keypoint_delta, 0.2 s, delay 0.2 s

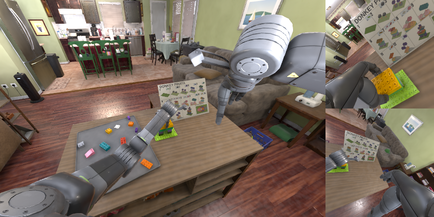R 186 234 316, 0 100 0, 43 0 90, 96, tips 15 -12 123, 21 106 124, 4 106 125, -13 107 122, -28 104 102. L 13 558 604, 0 100 1, 33 1 -95, 57, tips 15 -10 124, 24 -82 125, 6 -82 125, -10 -43 56, -22 -42 51. Base. Camera 662, 0 59 81, 100 0 0

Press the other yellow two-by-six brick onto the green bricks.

R500501503501500500501500500 L500501500493500511503501483t504453485i498526495m499524493r500500500l500500500 B500500500
